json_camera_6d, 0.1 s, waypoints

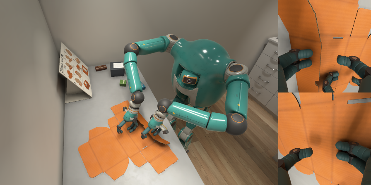R -83 235 945, -32 88 34, 73 0 69, 44, tips 0 -32 130, 12 28 131, -12 30 131. L 56 246 903, -29 77 56, -77 16 -62, 46, tips 0 32 129, 12 -30 130, -12 -32 131. Base. Camera 831, 2 -74 -68
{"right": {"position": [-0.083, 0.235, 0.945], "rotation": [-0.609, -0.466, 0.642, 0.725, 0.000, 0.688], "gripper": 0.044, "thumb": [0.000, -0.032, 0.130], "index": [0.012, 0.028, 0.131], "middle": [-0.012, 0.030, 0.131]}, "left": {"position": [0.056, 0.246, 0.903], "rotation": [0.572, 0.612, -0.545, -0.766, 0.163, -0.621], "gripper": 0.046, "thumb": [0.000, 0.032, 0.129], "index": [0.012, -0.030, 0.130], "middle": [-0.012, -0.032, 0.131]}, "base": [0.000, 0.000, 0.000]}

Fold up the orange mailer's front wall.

{"right": {"position": [-0.081, 0.250, 0.962], "rotation": [-0.610, -0.462, 0.644, 0.720, 0.016, 0.693], "gripper": 0.057, "thumb": [0.000, -0.032, 0.130], "index": [0.012, 0.058, 0.134], "middle": [-0.012, 0.032, 0.132]}, "left": {"position": [0.062, 0.240, 0.894], "rotation": [0.569, 0.617, -0.544, -0.763, 0.151, -0.628], "gripper": 0.040, "thumb": [0.000, 0.032, 0.129], "index": [0.012, -0.022, 0.133], "middle": [-0.012, -0.029, 0.130]}, "base": [0.001, 0.000, 0.000]}
